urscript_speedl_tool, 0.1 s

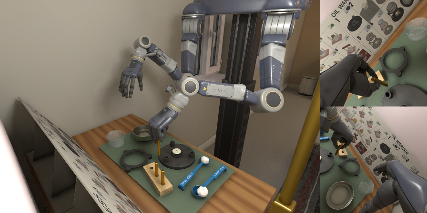R -120 289 820, -2 100 -5, -36 -6 -93, 96, tips 15 -12 123, 21 106 124, 4 106 125, -13 107 122, -28 104 102. L -15 416 613, -1 100 0, 92 1 40, 0, tips 15 -36 124, 16 -58 125, 6 -44 68, -10 -40 60, -21 -39 54. Base. Camera 1364, -1 41 91, 100 2 0

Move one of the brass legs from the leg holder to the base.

speedl(in_tool([0.000, 0.000, 0.000, 0.00, 0.00, 0.00]), a=5) # right
rq_move(0) # right
set_thumb([0.000, 0.000, 0.000]) # right
set_index([0.000, 0.000, 0.000]) # right
set_middle([0.000, 0.000, 0.000]) # right
set_ring([0.000, 0.000, 0.000]) # right
set_little([0.000, 0.000, 0.000]) # right
speedl(in_tool([0.142, 0.188, -0.025, -0.03, -0.02, 0.16]), a=5) # left
rq_move(255) # left
set_thumb([0.000, 0.000, 0.000]) # left
set_index([0.001, 0.012, -0.002]) # left
set_middle([0.000, -0.001, -0.014]) # left
set_ring([0.000, 0.000, 0.000]) # left
set_little([0.000, 0.000, 0.000]) # left
set_base([0.000, 0.000, 0.00])
